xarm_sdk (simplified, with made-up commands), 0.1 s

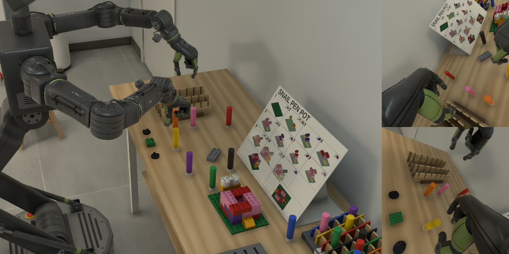R 483 -228 132, 0 0 -100, 77 64 0, 27, tips 16 18 106, 16 76 107, 7 44 74, -10 40 66, -21 39 59. L 589 -48 222, -1 0 -100, -79 61 1, 27, tips 15 -18 124, 15 -75 125, 6 -44 74, -10 -40 66, -21 -39 59. Base. Camera -18 -1749 1143, 29 79 -54, 94 -34 2
right.set_servo_cartesian([483.2, -227.5, 132.1, 179.9, 0.2, 129.5])
right.set_gripper_position(239)
right.move_thumb(16.3, 17.6, 106.3)
right.move_index(16.3, 75.7, 107.3)
right.move_middle(6.5, 43.6, 74.3)
right.move_ring(-9.8, 39.9, 66.1)
right.move_little(-21.4, 38.8, 59.4)
left.set_servo_cartesian([589.5, -47.5, 221.8, 179.5, -0.1, -127.8])
left.set_gripper_position(236)
left.move_thumb(14.8, -17.8, 124.3)
left.move_index(15.0, -75.2, 125.1)
left.move_middle(6.2, -43.7, 73.9)
left.move_ring(-10.1, -39.9, 65.9)
left.move_little(-21.4, -39.4, 59.4)
base.move(0.0, 0.0, 0.0)

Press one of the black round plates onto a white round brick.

right.set_servo_cartesian([465.2, -181.7, 111.0, 180.0, 0.2, 117.5])
right.set_gripper_position(240)
right.move_thumb(15.8, 17.3, 106.5)
right.move_index(16.3, 75.8, 107.4)
right.move_middle(6.5, 43.6, 74.5)
right.move_ring(-9.8, 39.9, 66.4)
right.move_little(-21.1, 38.8, 60.1)
left.set_servo_cartesian([589.7, -47.9, 221.5, 179.5, -0.2, -127.8])
left.move_thumb(14.6, -17.9, 124.3)
left.move_index(14.9, -75.0, 125.1)
left.move_middle(6.2, -44.0, 74.0)
left.move_ring(-10.2, -39.8, 65.8)
left.move_little(-20.7, -38.6, 58.9)
